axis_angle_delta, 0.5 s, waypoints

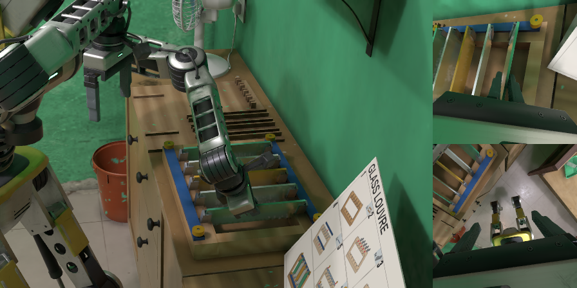R 278 -25 326, 0 0 -100, 0 -100 0, 110. L 554 100 83, 19 59 -78, 53 -74 -42, 14. Base. Camera 908 -1083 941, -31 81 -50, 92 38 5

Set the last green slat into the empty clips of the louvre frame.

left position: -0.9 -3.2 6.3
base: 0.0 0.0 0.0
